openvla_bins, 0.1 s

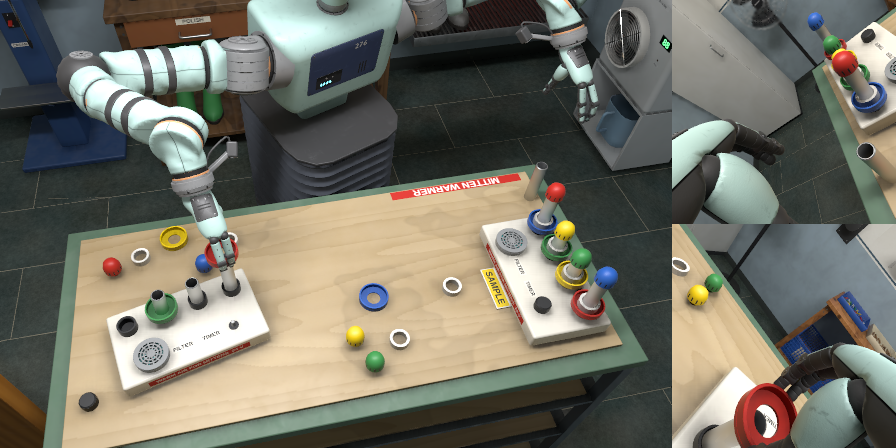R -194 42 951, -1 61 79, 37 74 -57, 49, tips 13 8 105, 20 70 105, 6 70 105. L 455 -239 1123, 0 62 79, -53 -67 52, 81, tips 13 10 103, 18 -89 104, 3 -90 105. Base. Camera 1806, 0 -62 -79

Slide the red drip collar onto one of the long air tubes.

128 130 131 128 128 128 108 128 128 128 128 128 128 128 128 128 128 128 128 128 128 128 255 128 128 128 128 128 128 128 128 128 128 128 128
